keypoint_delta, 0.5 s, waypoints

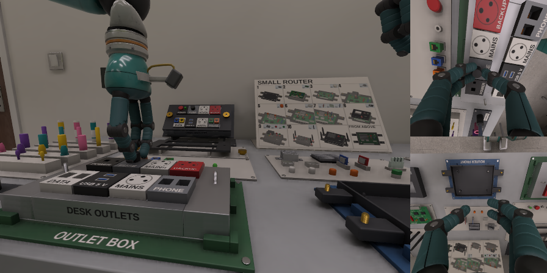R 264 -82 202, 0 100 0, -99 0 11, 30, tips 0 -24 146, 12 23 147, -12 23 147. L -119 67 274, 0 100 -2, -3 -2 -100, 8, tips 0 13 145, 12 -11 146, -12 -14 146. Base. Camera 134, 0 16 99, 100 0 0

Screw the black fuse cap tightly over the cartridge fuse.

R500500500504500500495500501t500500500i500500500m500500500 L499500502480500518512500483t500491497i500504499m500506498 B500500500
